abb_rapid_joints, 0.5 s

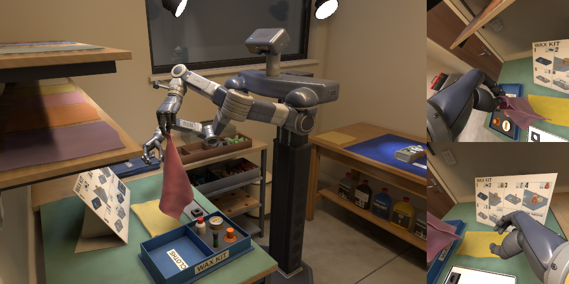R joints 74 42 -64 99 72 -65 28, 522 -241 1012, 11 73 -68, 99 -16 -1, 30, tips 15 25 124, 23 70 125, 6 70 125, -10 40 65, -22 39 59. L joints -8 110 -82 63 60 -116 94, 542 -28 1214, 8 6 -100, -80 -59 -10, 0, tips 11 -38 123, 24 -47 125, 6 -57 124, -10 -43 56, -22 -42 51. Torso joints 616. Base. Camera 955 988 1576, -49 -80 -35, -85 53 -3
T_ROB_R: MoveAbsJ [74.4,42.2,-63.9,98.8,72.0,-65.4,27.6], vmax, fine, tool0;
T_ROB_R: g_MoveTo 30.2;
T_ROB_R: Set_thumb [15.2,24.9,123.8];
T_ROB_R: Set_index [23.3,69.9,125.1];
T_ROB_R: Set_middle [5.9,70.2,125.1];
T_ROB_R: Set_ring [-9.9,40.1,65.3];
T_ROB_R: Set_little [-21.6,38.8,59.0];
T_ROB_L: MoveAbsJ [-7.9,109.6,-82.0,63.2,59.7,-115.5,94.3], vmax, fine, tool0;
T_ROB_L: g_MoveTo 0.0;
T_ROB_L: Set_thumb [10.6,-38.2,123.4];
T_ROB_L: Set_index [24.4,-47.3,124.8];
T_ROB_L: Set_middle [6.0,-56.7,123.7];
T_ROB_L: Set_ring [-10.4,-43.2,56.0];
T_ROB_L: Set_little [-22.1,-41.9,50.8];
Set_torso [616.0];
Set_base [0.0,0.0,0.0];

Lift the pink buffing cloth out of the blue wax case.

T_ROB_R: MoveAbsJ [67.4,40.0,-62.3,92.5,83.9,-63.4,20.3], vmax, fine, tool0;
T_ROB_R: g_MoveTo 29.6;
T_ROB_R: Set_thumb [15.3,24.0,124.7];
T_ROB_R: Set_index [23.5,69.1,125.8];
T_ROB_R: Set_middle [5.9,69.6,125.8];
T_ROB_R: Set_ring [-10.0,40.2,65.8];
T_ROB_R: Set_little [-21.0,38.8,59.6];
T_ROB_L: MoveAbsJ [-7.9,109.5,-82.0,63.3,59.7,-115.5,94.4], vmax, fine, tool0;
T_ROB_L: Set_thumb [17.0,-57.1,116.5];
T_ROB_L: Set_index [20.5,-38.1,121.1];
T_ROB_L: Set_middle [5.5,-51.3,121.7];
T_ROB_L: Set_ring [-10.5,-43.5,55.9];
T_ROB_L: Set_little [-21.5,-41.6,50.9];
Set_torso [616.9];
Set_base [0.0,0.1,0.0];
